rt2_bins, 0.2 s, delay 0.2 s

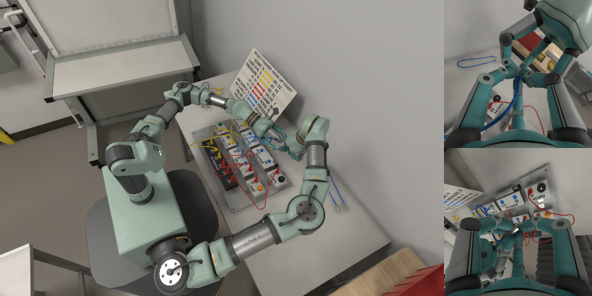R 590 44 235, 3 30 -95, -81 -55 -20, 12, tips 0 -17 132, 10 7 131, -10 6 131. L 584 65 249, 40 -89 -22, -36 -38 85, 7, tips 0 11 145, 10 -6 145, -10 -6 145. Base. Camera 112 -344 1044, 24 52 -82, 91 -42 0

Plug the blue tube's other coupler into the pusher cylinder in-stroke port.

0 128 128 128 128 128 128 219 128 126 128 130 129 128 126 129 128 128 128 128 128 128 128 238 128 128 129 129 128 129 128 128 128 128 128 128
